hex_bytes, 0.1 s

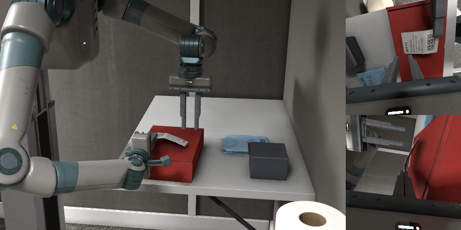R -63 530 1302, 19 0 98, 0 100 0, 0. L 55 506 1346, 0 100 1, -98 0 19, 30. Base. Camera 634, 0 33 94, 100 0 0

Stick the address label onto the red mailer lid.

7FF822802800800800F638527F2822800800800C4B800800800
